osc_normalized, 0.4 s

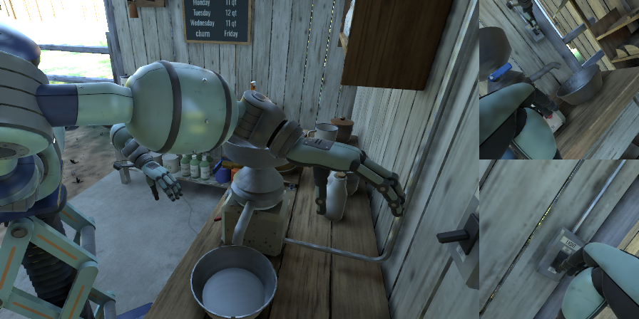R 584 -610 1285, 28 -40 -88, 46 -75 48, 96, tips 15 -12 123, 21 106 124, 4 106 125, -13 107 122. L 392 -11 982, 20 -36 -91, -37 83 -41, 96, tips 15 12 123, 21 -106 124, 4 -106 125, -13 -107 122. Camera 255 -834 1543, 42 79 -46, 89 -46 1

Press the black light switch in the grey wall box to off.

[-0.160, 0.366, 0.199, 0.000, 0.000, 0.000, -1.00, 0.000, 0.000, 0.000, 0.000, 0.000, 0.000, 0.000, 0.000, 0.000, 0.000, 0.000, 0.000, 0.000, 0.000, 0.000, 0.000, 0.000, 0.000, -1.00, 0.000, 0.000, 0.000, 0.000, 0.000, 0.000, 0.000, 0.000, 0.000, 0.000, 0.000, 0.000]
